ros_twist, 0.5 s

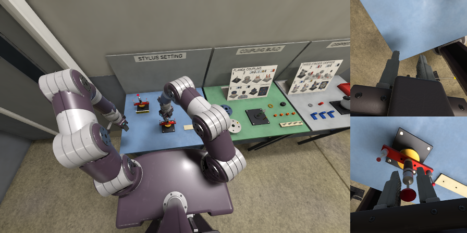R 454 8 1015, -1 0 -100, 63 -78 0, 30. L 373 297 1081, 1 0 -100, -56 -83 0, 34. Base. Camera 10 -6 1794, 50 -5 -86, -11 -99 0

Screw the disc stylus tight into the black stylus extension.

right_twist: {linear: {x: 0.000, y: 0.000, z: -0.001}, angular: {x: 0.00, y: 0.01, z: 1.82}}
right_gripper: {position: 0.030}
left_twist: {linear: {x: 0.000, y: 0.001, z: 0.000}, angular: {x: 0.00, y: 0.00, z: 0.00}}
left_gripper: {position: 0.034}
cmd_vel: {linear: {x: 0.000, y: 0.000}, angular: {z: 0.000}}
